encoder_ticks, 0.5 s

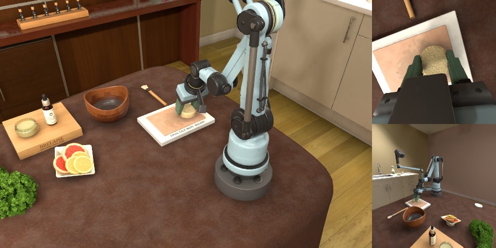R joints 59 5 151 -1 66 3, 168 -282 45, 20 -36 -91, -88 -48 0, 50. Camera 147 644 702, 2 -79 -62, -100 -3 1
2714,2100,3768,2035,2797,2081,50

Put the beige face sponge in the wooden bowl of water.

2751,2086,3770,2052,2797,2040,49
